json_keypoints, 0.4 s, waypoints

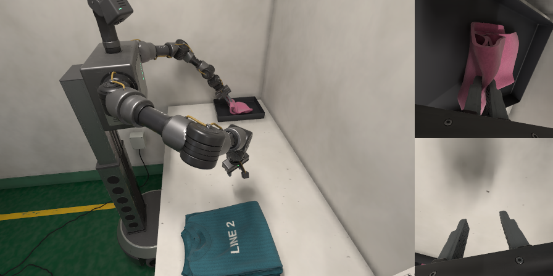R 492 -316 143, 10 33 -94, -91 -34 -22, 49. L 690 421 93, 57 -6 -82, 81 -8 58, 9. Base. Camera 249 -970 875, 14 78 -61, 98 -20 -3
{"right": {"points": [479.8, -355.1, 256.0, 523.7, -304.0, 150.9, 460.3, -327.6, 135.7]}, "left": {"points": [621.3, 427.9, 191.4, 701.8, 420.1, 101.5, 678.4, 422.4, 85.0]}, "base": [0.0, 0.0, 0.000]}

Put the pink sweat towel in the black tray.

{"right": {"points": [479.8, -355.1, 256.1, 523.7, -304.0, 150.9, 460.3, -327.8, 135.7]}, "left": {"points": [604.3, 430.4, 166.8, 676.2, 422.9, 70.2, 654.8, 424.9, 57.4]}}
